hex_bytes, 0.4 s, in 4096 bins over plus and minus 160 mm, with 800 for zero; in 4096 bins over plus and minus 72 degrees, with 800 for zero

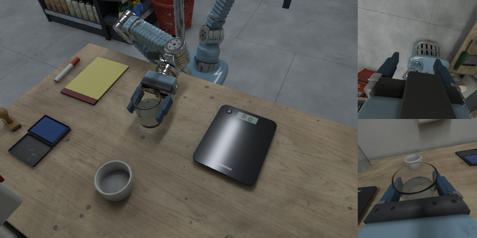R -123 505 430, -42 23 -88, -90 0 43, 81. L 462 530 1077, 0 100 0, -49 0 -87, 94. Camera 1471, -4 78 62, 100 6 0

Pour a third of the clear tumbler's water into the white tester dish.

A098EC9BC7BD80E7253D2800800800800800800000
